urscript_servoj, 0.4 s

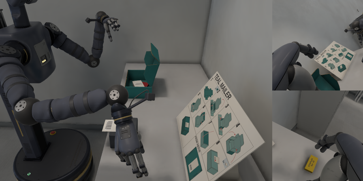R joints 63 50 -43 64 25 -87 94, 660 -572 869, 33 1 -95, 4 -100 1, 73, tips 15 3 125, 24 91 126, 7 91 125, -10 40 66, -22 39 59. L joints 42 16 14 123 78 -94 -12, 481 152 1079, 37 -60 -71, -37 60 -71, 96, tips 15 10 123, 23 -104 125, 6 -104 126, -10 -40 66, -21 -40 59. Torso joints 569. Base. Camera 664 -998 1380, -4 86 -51, 100 4 -1
servoj([1.0974, 0.8723, -0.7449, 1.1162, 0.4328, -1.5148, 1.6365]) # right
rq_move(60) # right
set_thumb([0.015, 0.003, 0.125]) # right
set_index([0.024, 0.091, 0.126]) # right
set_middle([0.007, 0.091, 0.125]) # right
set_ring([-0.010, 0.040, 0.066]) # right
set_little([-0.022, 0.039, 0.059]) # right
servoj([0.7306, 0.2707, 0.2407, 2.1492, 1.3542, -1.6329, -0.2134]) # left
rq_move(0) # left
set_thumb([0.015, 0.010, 0.123]) # left
set_index([0.023, -0.104, 0.125]) # left
set_middle([0.006, -0.104, 0.126]) # left
set_ring([-0.010, -0.040, 0.066]) # left
set_little([-0.021, -0.040, 0.059]) # left
set_torso([0.569])
set_base([0.000, 0.000, 0.0000])

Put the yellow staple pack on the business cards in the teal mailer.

servoj([1.1121, 0.8173, -0.7408, 0.9137, 0.3857, -1.4100, 1.6578]) # right
set_thumb([0.015, 0.002, 0.125]) # right
set_middle([0.006, 0.091, 0.125]) # right
set_little([-0.021, 0.039, 0.059]) # right
servoj([0.7295, 0.2708, 0.2423, 2.1494, 1.3559, -1.6332, -0.2139]) # left
set_base([0.000, 0.000, 0.0002])
